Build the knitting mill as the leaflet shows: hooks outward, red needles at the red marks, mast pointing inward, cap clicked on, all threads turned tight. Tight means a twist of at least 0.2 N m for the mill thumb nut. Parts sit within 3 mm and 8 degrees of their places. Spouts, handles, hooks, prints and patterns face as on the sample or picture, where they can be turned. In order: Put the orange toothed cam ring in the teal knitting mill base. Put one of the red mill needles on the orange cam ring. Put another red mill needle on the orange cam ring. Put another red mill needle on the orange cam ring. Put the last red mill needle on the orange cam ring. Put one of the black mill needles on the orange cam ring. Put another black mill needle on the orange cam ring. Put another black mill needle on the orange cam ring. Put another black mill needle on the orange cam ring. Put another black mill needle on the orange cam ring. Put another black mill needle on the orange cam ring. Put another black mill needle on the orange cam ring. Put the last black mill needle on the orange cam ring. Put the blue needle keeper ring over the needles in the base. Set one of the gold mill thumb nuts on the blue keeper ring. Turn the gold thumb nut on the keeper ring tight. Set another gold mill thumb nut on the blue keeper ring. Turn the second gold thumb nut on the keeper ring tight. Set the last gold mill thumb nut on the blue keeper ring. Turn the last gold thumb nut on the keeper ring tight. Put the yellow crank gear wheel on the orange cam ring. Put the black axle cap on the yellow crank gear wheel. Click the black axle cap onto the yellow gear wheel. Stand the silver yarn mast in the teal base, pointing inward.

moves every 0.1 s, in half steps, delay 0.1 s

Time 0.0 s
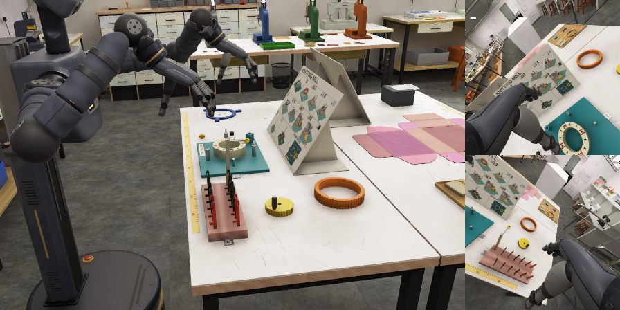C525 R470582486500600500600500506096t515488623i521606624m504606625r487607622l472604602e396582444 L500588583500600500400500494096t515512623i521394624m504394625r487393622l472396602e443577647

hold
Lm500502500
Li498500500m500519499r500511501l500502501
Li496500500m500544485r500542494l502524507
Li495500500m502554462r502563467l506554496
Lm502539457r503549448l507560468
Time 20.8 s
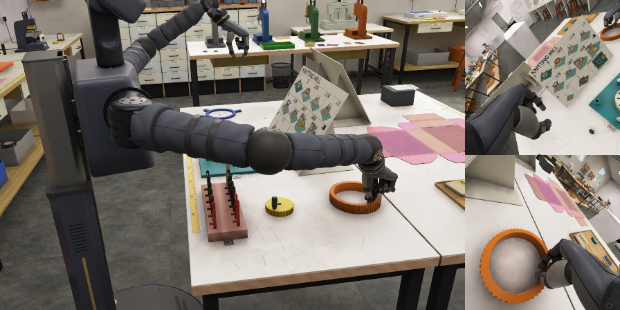C525 R592655500500600500566500575000t515537625i516557625m506544574r490540566l479539559e516587435 L502582653500600500400500508009t515471624i516436625m506456574r490460566l478461560e409573657

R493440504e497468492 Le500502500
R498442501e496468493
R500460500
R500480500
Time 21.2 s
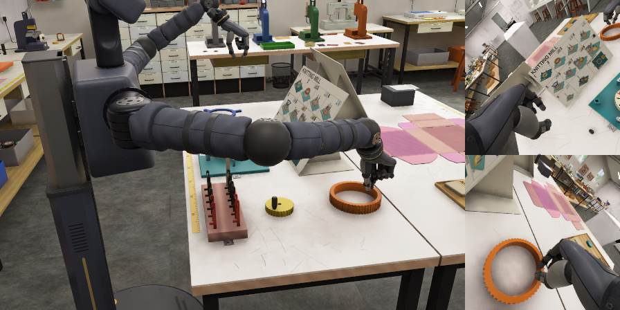C525 R591644501500600500566500575000t515537625i516557625m506544574r490540566l479539559e515581433 L502582653500600500400500508009t515471624i516436625m506456574r490460566l478461560e410573657

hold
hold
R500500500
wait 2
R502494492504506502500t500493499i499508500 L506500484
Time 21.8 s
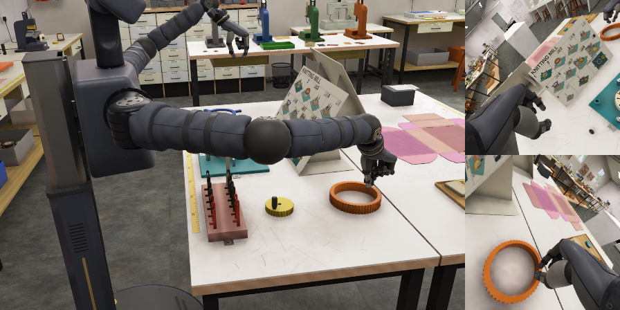C525 R591642501500600500566500575000t515537625i516557625m506544574r490540566l479539559e515580433 L502582653500600500400500508009t515471624i516436625m506456574r490460566l478461560e410573657

R505490482508514509500 L515500464497496499500
R511492462518526517500 L527498431496492500500e521488496
R515500445526536522500 L537498405494488502500
R517508437531540523500 L544498387493486500500
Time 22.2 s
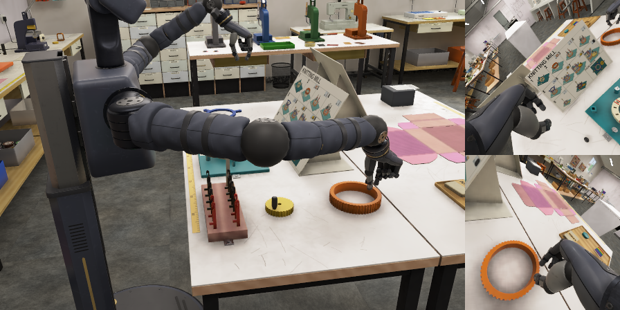C525 R593641496492599510576500564009t515530624i515564625m506544574r490540566l479539559e514581431 L506582642500600497400500504009t515471624i516436625m506456574r490460566l478461560e412572657

R516512443530538521500 L547498377490486499500
R510520463520524513500 L547500377490486499500
R503524486508510505500 L547500380491486501500e573472473
R501518497 L548500382492484498500
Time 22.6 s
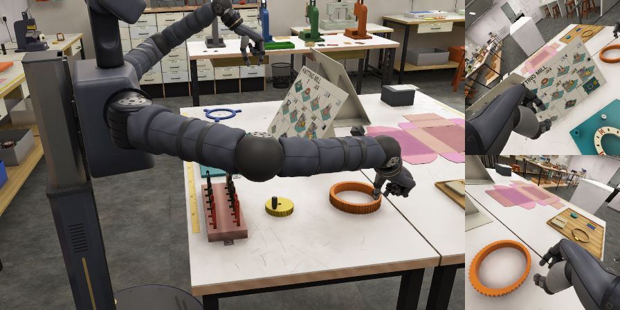C525 R595644486484594530589500546009t515530624i515564625m506544574r490540566l479539559e511586426 L516581616501600491400500493009t515471624i516436625m506456574r490460566l478461560e426569654

L548500379492484498500
L547500377492486498500
L547500377492486498500e580474444
L548500379489484498500e579472435
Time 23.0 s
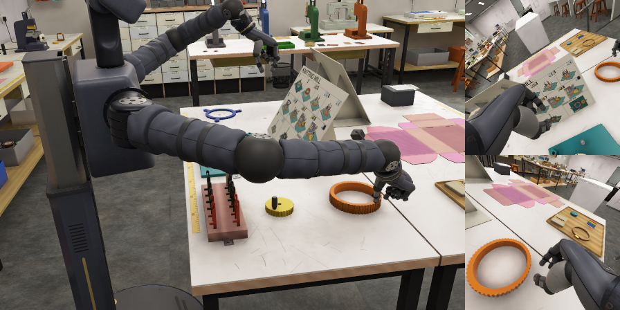C525 R595646486484594530589500545009t515530624i515564625m506544574r490540566l479539559e511587426 L527581589503599485402500482009t515471624i516436625m506456574r490460566l478461560e443564645

L548498379491484496500e579476426
L549500381491486496500e576480418
L551500379491486496500e572482411
L555500382491484496500e568484402
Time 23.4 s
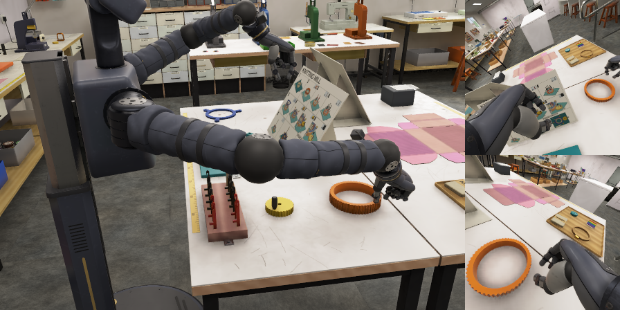C525 R595646486484594530589500545009t515530624i515564625m506544574r490540566l479539559e511587426 L538581562506598479404500471009t515471624i516436625m506456574r490460566l478461560e460558629

L557500385491484496500e562488394
L564500388492484495500e554492387
L571502395492484495500e543492385
L584516423492484495500e531494392
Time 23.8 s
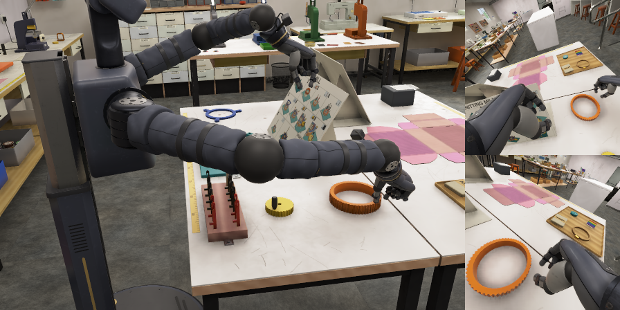C525 R595646486484594530589500545009t515530624i515564625m506544574r490540566l479539559e511587426 L552581537511596474408500460009t515471624i516436625m506456574r490460566l478461560e474555606

L592538455492486495500e524514411
L573576484494490494500e524540449
L547612499
L528628506498498497500
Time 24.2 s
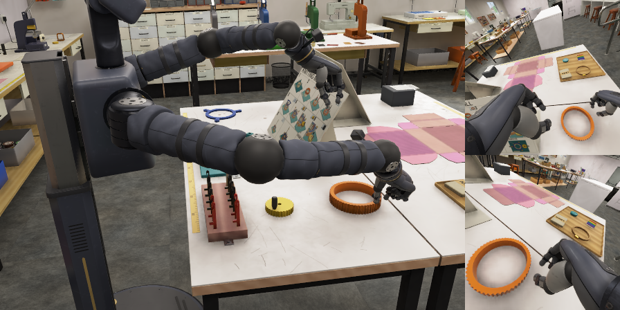C525 R595646486484594530589500545009t515530624i515564625m506544574r490540566l479539559e511586426 L568593527516594471412500452009t515471624i516436625m506456574r490460566l478461560e480558586

L517632504497498499500
L508632502
L506630498499498498500
Re500502500 L503624501e504586500
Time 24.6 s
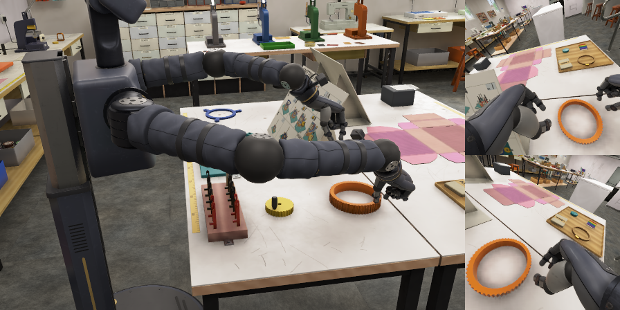C525 R595646486484594530589500545009t515530624i515564625m506544574r490540566l479539559e511586426 L572622528516594470413499451009t515471624i516436625m506456574r490460566l478461560e484574587

L501612502e499586498
L501584502
L500552500
L498524501
